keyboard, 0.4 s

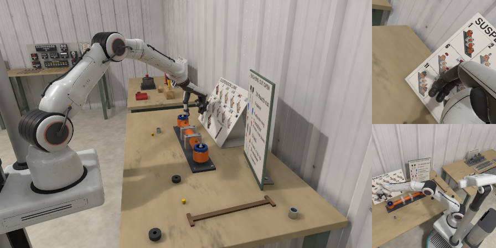R 37 455 1291, -1 100 -2, 84 2 54, 69, tips 23 21 177, 34 112 178, 9 112 178, -14 57 93, -30 56 84. Base. Camera 549, -1 38 93, 100 3 0

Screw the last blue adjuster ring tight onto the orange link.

> a34 r1 s56 thumb -1 0 0
